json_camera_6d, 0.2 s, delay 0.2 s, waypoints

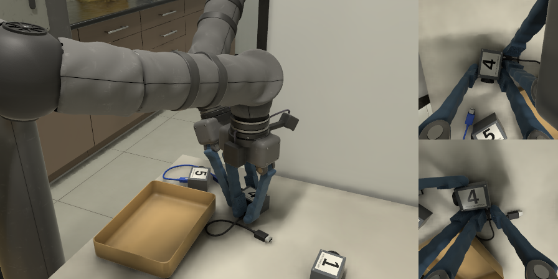R 67 131 753, 1 89 45, 71 31 -64, 9. L 67 105 804, 31 94 13, -72 32 -62, 39. Camera 476, -1 -89 -45
{"right": {"position": [0.067, 0.131, 0.753], "rotation": [0.708, -0.319, 0.630, 0.706, 0.312, -0.635], "gripper": 0.009}, "left": {"position": [0.067, 0.105, 0.804], "rotation": [0.624, -0.103, -0.775, -0.716, 0.322, -0.619], "gripper": 0.039}}

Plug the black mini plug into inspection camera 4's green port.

{"right": {"position": [0.064, 0.131, 0.752], "rotation": [0.720, -0.319, 0.616, 0.694, 0.323, -0.643], "gripper": 0.000}, "left": {"position": [0.067, 0.105, 0.804], "rotation": [0.609, -0.105, -0.786, -0.731, 0.309, -0.608], "gripper": 0.029}}
